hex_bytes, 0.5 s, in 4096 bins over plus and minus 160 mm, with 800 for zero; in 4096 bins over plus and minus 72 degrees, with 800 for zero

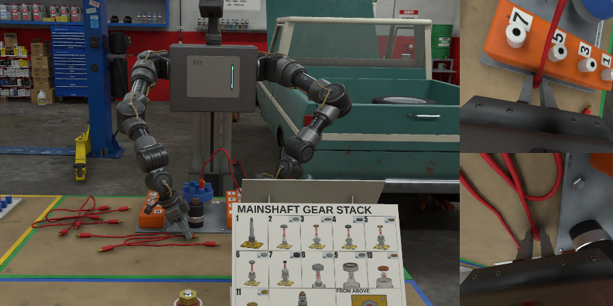R -124 678 1453, 45 89 3, -7 0 100, 15. L 110 662 1611, -52 84 14, -7 -20 98, 15. Base. Camera 697, 1 26 96, 100 -2 0

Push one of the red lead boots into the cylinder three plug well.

749802695800800800FFA8CC84D6AE800800800FF9800800800
